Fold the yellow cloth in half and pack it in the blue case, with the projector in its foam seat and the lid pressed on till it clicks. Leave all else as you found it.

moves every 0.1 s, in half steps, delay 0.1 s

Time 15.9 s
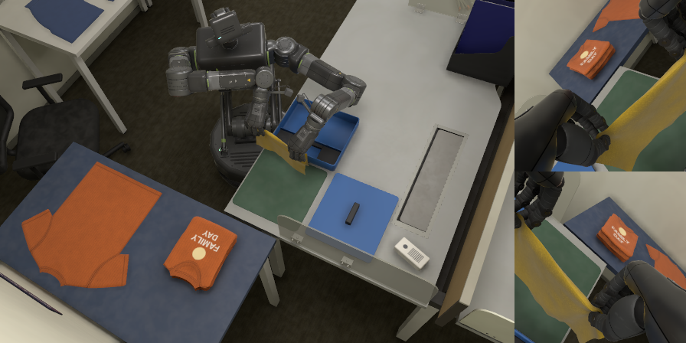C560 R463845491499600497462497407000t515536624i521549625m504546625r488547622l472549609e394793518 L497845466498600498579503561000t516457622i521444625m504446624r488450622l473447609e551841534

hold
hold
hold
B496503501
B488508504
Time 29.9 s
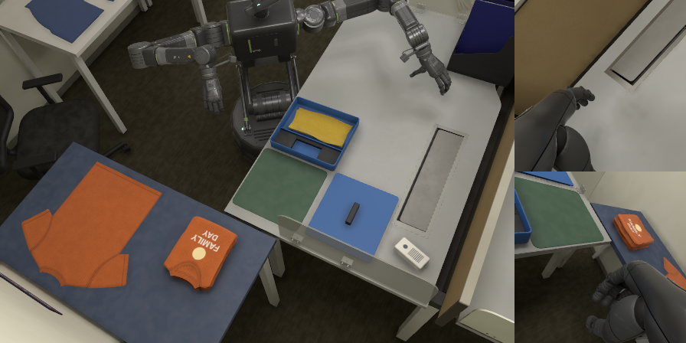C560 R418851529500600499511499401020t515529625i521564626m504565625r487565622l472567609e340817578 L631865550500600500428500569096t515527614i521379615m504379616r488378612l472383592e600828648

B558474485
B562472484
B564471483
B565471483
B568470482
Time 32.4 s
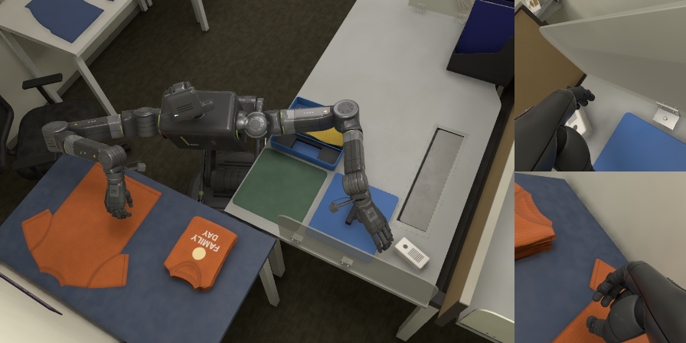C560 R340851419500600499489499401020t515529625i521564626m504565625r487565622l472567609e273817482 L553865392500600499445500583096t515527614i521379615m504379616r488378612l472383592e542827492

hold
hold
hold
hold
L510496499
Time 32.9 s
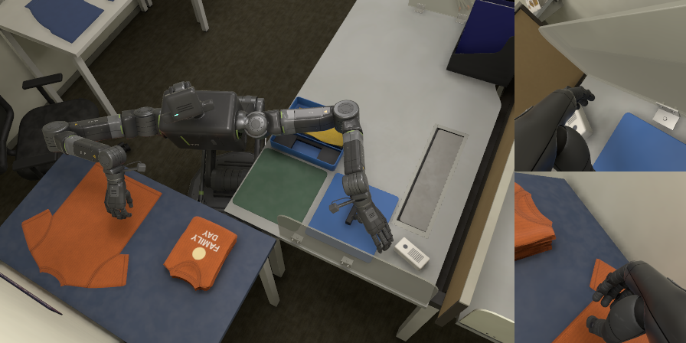C560 R340852419500600500489500401020t515529625i521564626m504565625r487565622l472567609e274817481 L553865392500600499445500583096t515527614i521379615m504379616r488378612l472383592e542828492

L526498494500498500500
L551500485500494500500
L574500479500490500500
L596500472500488500500
L606500469500488498500
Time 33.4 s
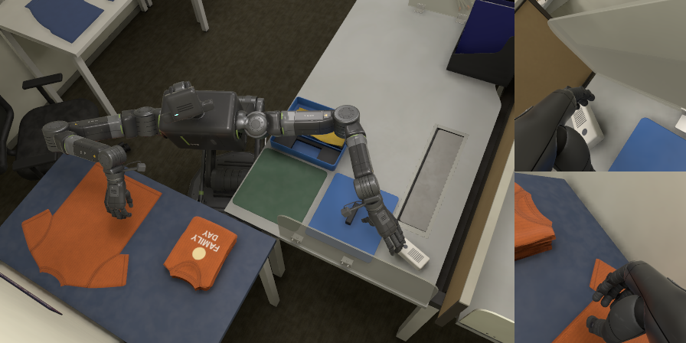C560 R340852419500600500489500401020t515529625i521564626m504565625r487565622l472567609e274817482 L565866389499600500441500581096t515527614i521379615m504379616r488378612l472383592e542830487

L610498468500488498500
L604502471500488498500
L582516477500490498500
L555532485500492498500
L530534493
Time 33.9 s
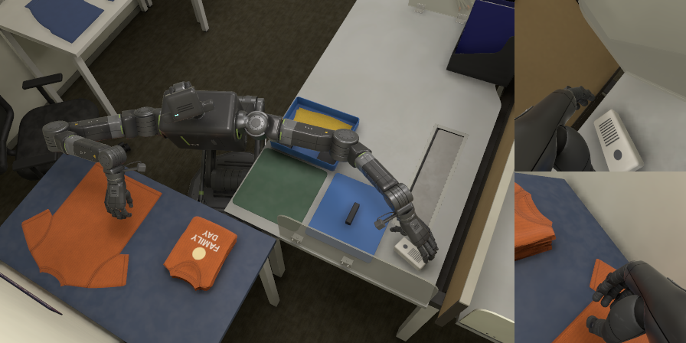C560 R340852419500600500489500401020t515529625i521564626m504565625r487565622l472567609e274817482 L588869381499600500434499575096t515527614i521379615m504379616r488378612l472383592e538839468

L512528499
L500516502
hold
hold
hold
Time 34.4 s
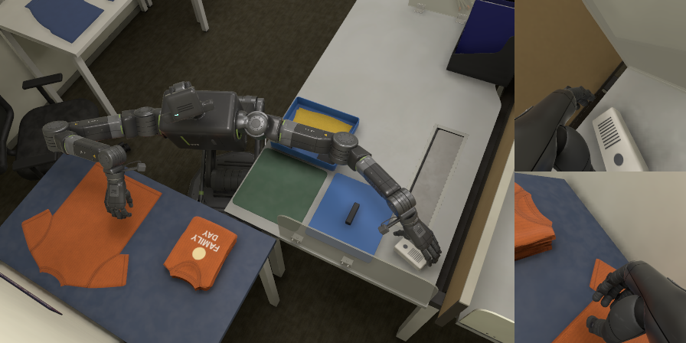C560 R340852419500600500489500401020t515529625i521564626m504565625r487565622l472567609e273817482 L591874381499600500433500574096t515527614i521379615m504379616r488378612l472383592e538840466

hold
L498508502
L498522502
L498538502
L498546502
L498540502
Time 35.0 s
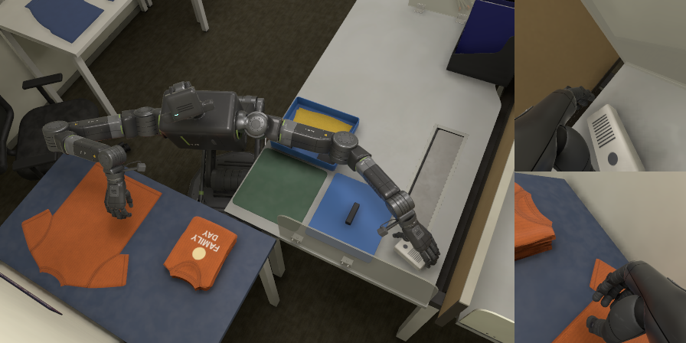C560 R340852419500600500489500401020t515529625i521564626m504565625r487565622l472567609e274817482 L591880380500600500433500574096t515527614i521379615m504379616r488378612l472383592e538841467

L498528502
L498512502
hold
hold
L500494498
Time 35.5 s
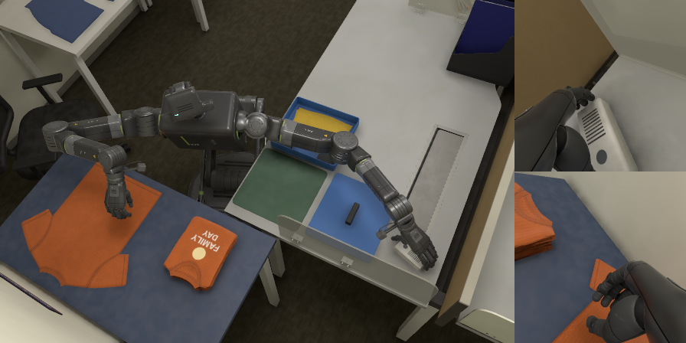C560 R340852419500600500489500401020t515529625i521564626m504565625r487565622l472567609e273817482 L591886380499600500433500574096t515527614i521379615m504379616r488378612l472383592e538842468

L500492496t500497502i500505503m500503502r500503502l500503503
L498492496t500492505i500510506m500508506r500508506l500508507
Lt500489507i500513508m500512508r500512508l500512509
Lt500491506i500512507m500512507r500512507l500511508
Li500501501m500513504r500513504
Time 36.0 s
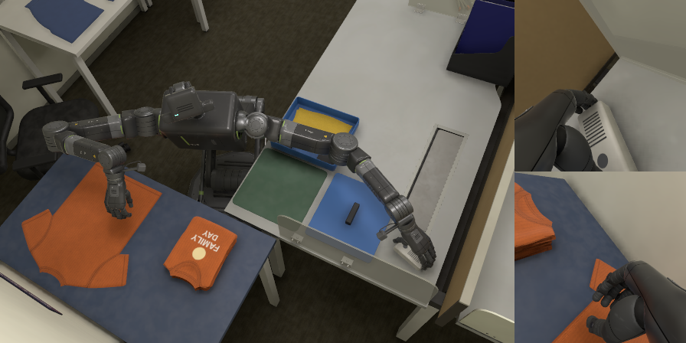C560 R340852419500600500489500401020t515529625i521564626m504565625r487565622l472567609e274817482 L591885380500600500433500574096t515519620i521388621m504388623r488388619l472393600e538843467

Lt500499499i500507502m500500499r500502501
Lt500489502i500511503m500500498r500499500
Lt500477505i500516504m500502499r500503501
L498500502t500476505i499516504m500506501r500503501
L498490502
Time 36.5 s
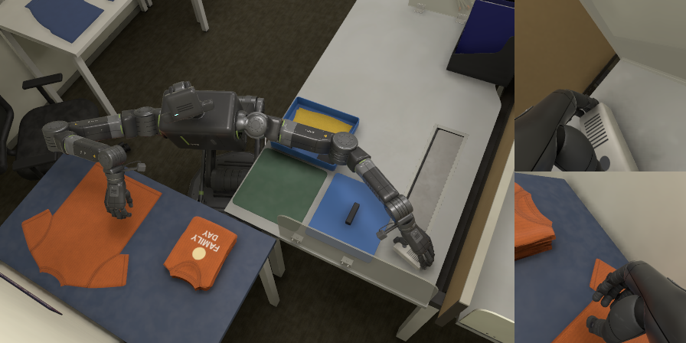C560 R340852419500600500489500401020t515529625i521564626m504565625r487565622l472567609e274817482 L591884380500600499433501574096t516518620i521390622m504392623r488392621l472397603e538842467

L498476502
L498448502r500503501
L494420505
L475410510500502500500t498479504r500504501
L451420516500506500500
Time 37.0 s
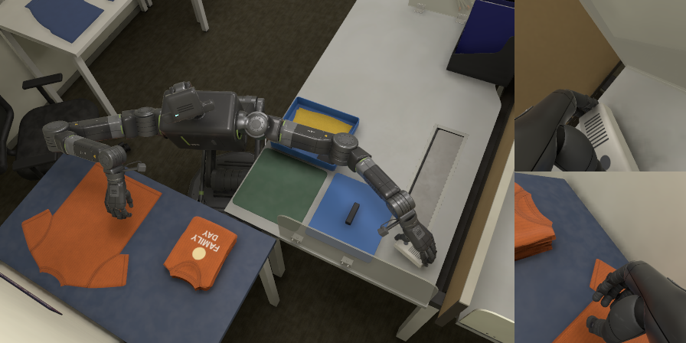C560 R340852419500600500489500401020t515529625i521564626m504565625r487565622l472567609e273817482 L591874380499600500433500574096t516517620i521390622m504392623r487392621l472397603e537841466

L424446527500508500500
L405474534500510500500
L391490538500512500500
L387494538500512502500t497479504i500516504r501503501e511458575
L393496536500512502500e505470558
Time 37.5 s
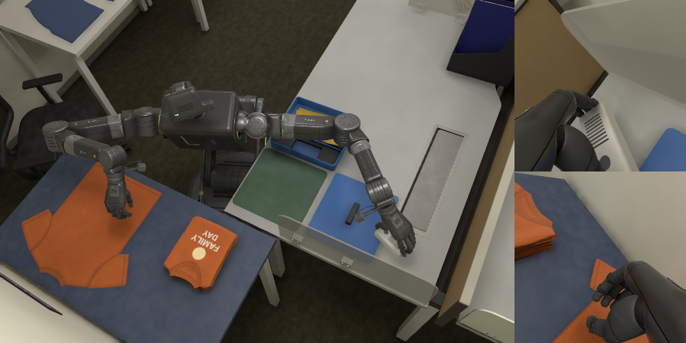C560 R340852419500600500489500401020t515529625i521564626m504565625r487565622l472567609e273817482 L570865387501600500439501579096t516518620i521390622m504392623r487393621l472397603e541833481

L406496532500510502500e502480544
L432498524500508502500e500486528
L455496516e500488518
L477496508r500505501
hold
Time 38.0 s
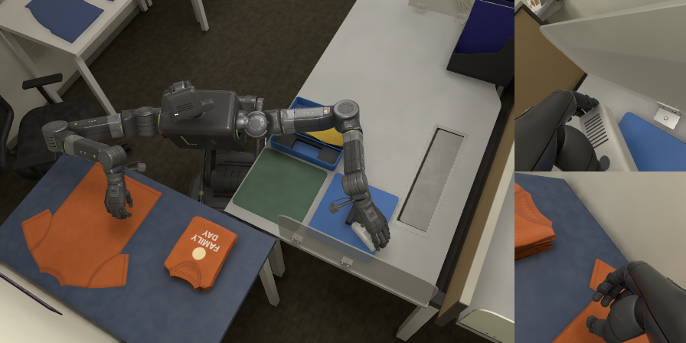C560 R340852419500600500489500401020t515529625i521564626m504565625r487565622l472567609e274817482 L553865392500600500444500583096t515518620i521390622m504392623r488392621l472397603e542827492

hold
L498494502500502500500
hold
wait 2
L500496502
hold
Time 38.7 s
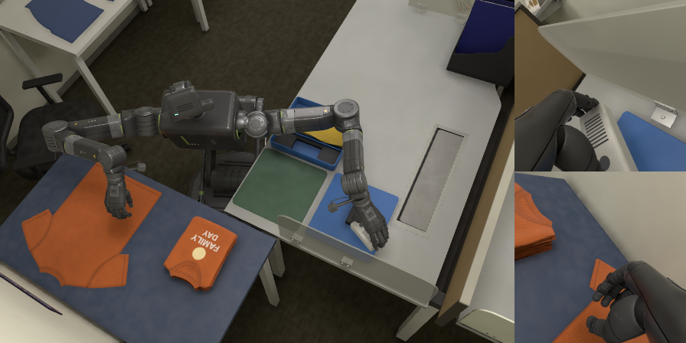C560 R340852419500600500489500401020t515529625i521564626m504565625r487565622l472567609e274817482 L552865393500600500445500584096t515518620i521390622m504392623r488393621l472397603e542827492

B499501505
B497502513
B494504524
Lt499479504i499515504r500504501 B491506534
B489507543
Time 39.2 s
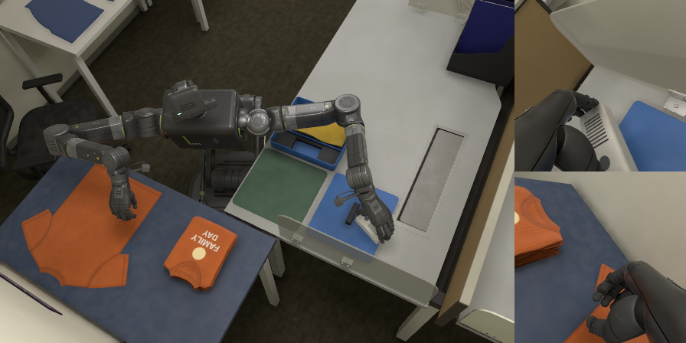C560 R346852417500600500494500400020t515529625i521564626m504565625r487565622l472567609e276817478 L559865401500600500441500581096t515518620i521390622m504392623r488393621l472397603e544827498

B487508552
B486509558
B484511565
B482511571
B481512577
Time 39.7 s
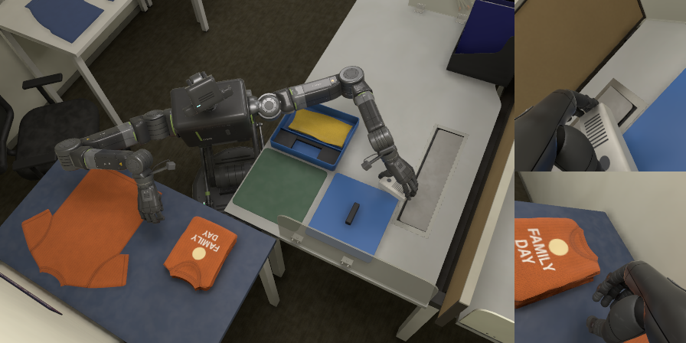C560 R374852414500600500514500401020t515529625i521564626m504565625r487565622l472567609e292817460 L586866442500600500426500567096t515518620i521390622m504392623r488392621l472397603e551827531

B480512581
B479513581
B479513583
Li500514504m501506501 B479513583
B479512583
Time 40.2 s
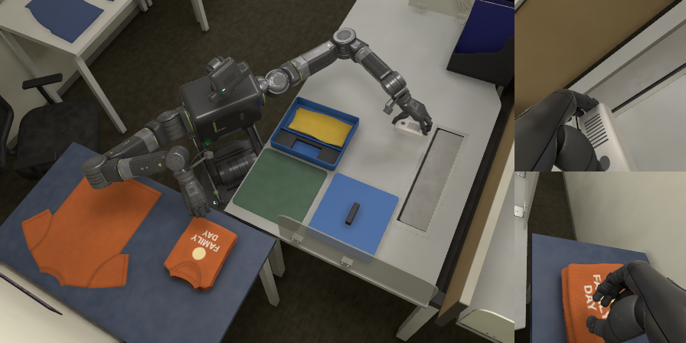C560 R415852419500600500543500410020t515529625i521564626m504565625r487565622l472567609e322817440 L609866509500600500409500542096t515518620i521390622m504392623r487392621l472397603e549827583

B480512579
B481512575
B483511570
B484510565
B486509557
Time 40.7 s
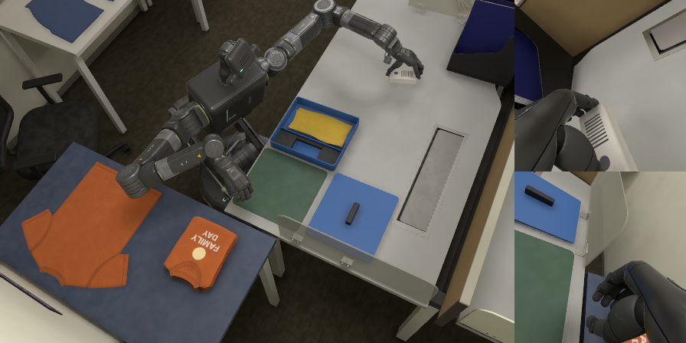C560 R449852435500600500566500425020t515529625i521564626m504565625r487565622l472567609e355817429 L611866575500600500401500515096t515518620i521390622m504392623r488392621l472397603e533827630

B488508548
B490506540
B492505531
B495504522
B497502512
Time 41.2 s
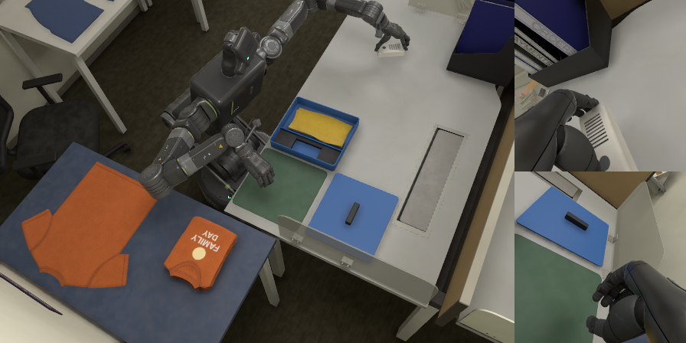C560 R466852448500600500577500436020t515529625i521564626m504565625r487565622l472567609e376817427 L604865611500600499400500500096t515518620i521390622m504392623r488392621l472397603e517827656

hold
hold
hold
Lt500479504i499513504m500506501r500505502
hold
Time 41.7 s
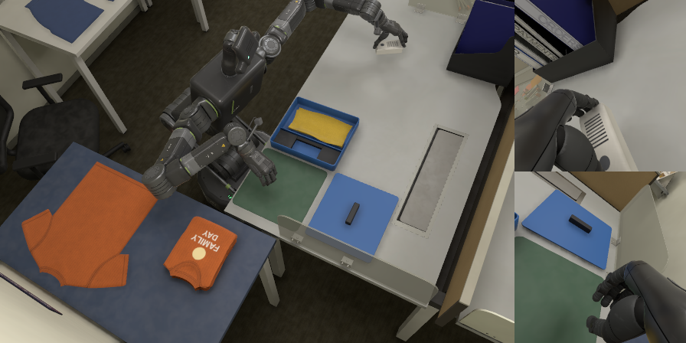C560 R467852449500600500578500437020t515529625i521564626m504565625r487565622l472567609e378817427 L604865613500600500400500499096t515518620i521390622m504392623r488392621l472397603e514827659

hold
Lr501507502
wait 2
R508500497 L489496491t497479504
R521504492500498500500 L478496478500502500500
R547508484500496500500 L460496453500506500500
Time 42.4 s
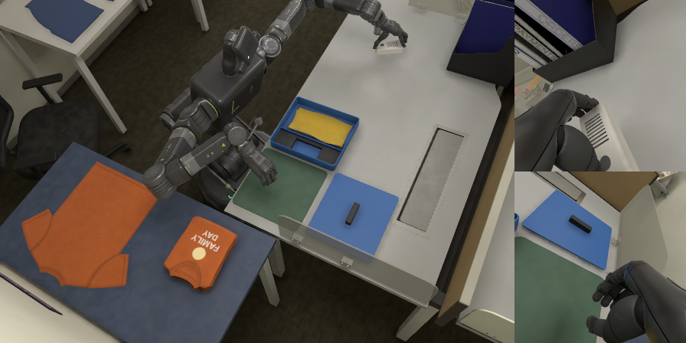C560 R468852449500600500578500437020t515529625i521564626m504565625r487565622l472567609e379817427 L603866613500600500400500499096t516518620i521390622m504393624r488393622l472397603e514827659

R566512476500496500500 L444496433500510500500
R584514471500494500500 L429496418500512500500
R590516468500494498500e572494494 L422496412500512500500
R594516468500494498500e570496496 L420496409500510500500
R594516468500494498500e572496500 L420496407500512500500
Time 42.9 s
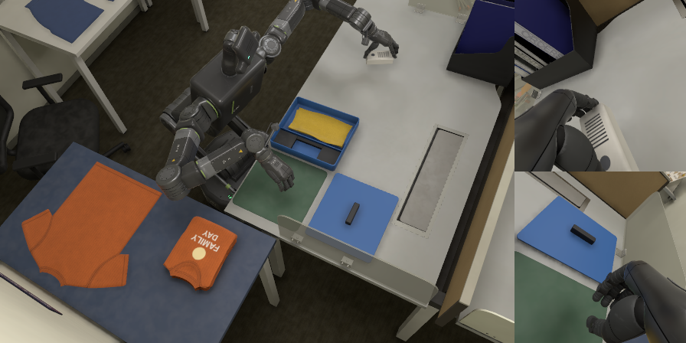C560 R484855443499600500580501440020t515529625i521564626m504565625r487565622l472567609e393816425 L590866597500600500400500506096t516518620i521390622m504393624r488393622l472397603e513826659

R594516468500494498500 L420496407500512500500
R594516468500494498500 L418496407500512502500
R592516468500494498500 L420498407500512502500
R594516468500492498500 L420498407500512502500
R594516468498492498500 L420496407500512500500
